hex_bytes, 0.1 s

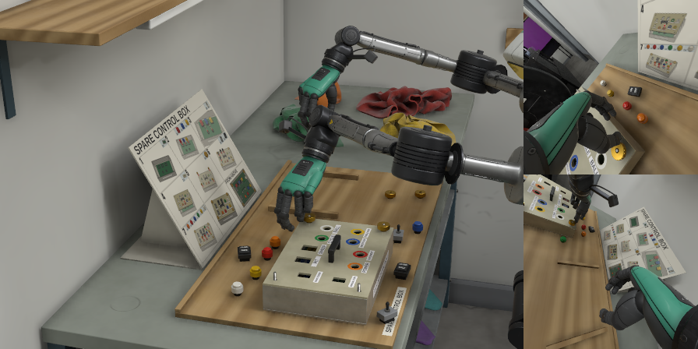R 130 713 2037, 0 100 1, -77 0 -63, 37, tips 15 21 124, 23 72 125, 6 73 125, -10 40 66, -21 39 60. L 55 805 1679, 1 100 0, 62 -1 79, 30, tips 16 -26 124, 24 -71 126, 6 -71 126, -10 -40 66, -21 -39 60. Base. Camera 898, -1 38 92, 100 2 0

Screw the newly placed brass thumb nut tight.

8008008008008008009DC80080080080080080080080080080080080080080080084F841803800800800A858008008008008008008008008008008008008008008008037FD7FD
